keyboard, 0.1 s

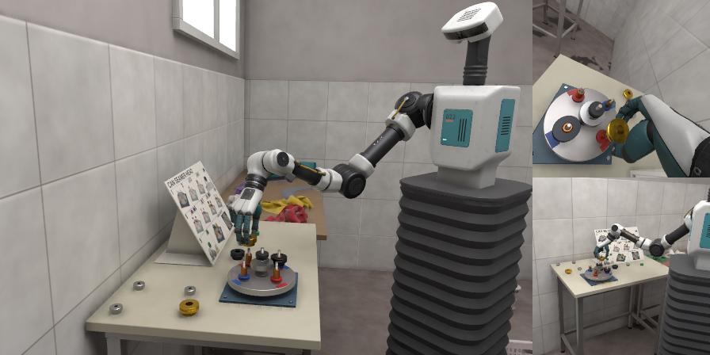R -40 397 1098, 0 100 -1, -43 -1 -90, 40, tips 15 19 124, 24 74 125, 7 74 126, -10 42 56, -22 42 51. Base. Camera 1379, 0 20 98, 100 -2 0

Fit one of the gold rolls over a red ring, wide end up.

> a1 f2 w1 x14
